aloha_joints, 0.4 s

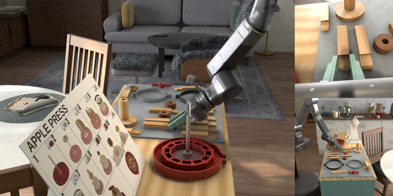R joints 4 51 93 111 26 -135, 637 74 30, 68 36 -64, 47 -88 0, 23. Torso joints 506. Base. Camera 33 1027 561, 56 -75 -36, -80 -59 -1
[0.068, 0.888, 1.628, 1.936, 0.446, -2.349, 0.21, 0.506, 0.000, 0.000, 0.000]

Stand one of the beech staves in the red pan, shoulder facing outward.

[0.006, 0.792, 1.605, 1.544, 0.446, -1.964, 0.00, 0.506, 0.000, 0.000, 0.000]
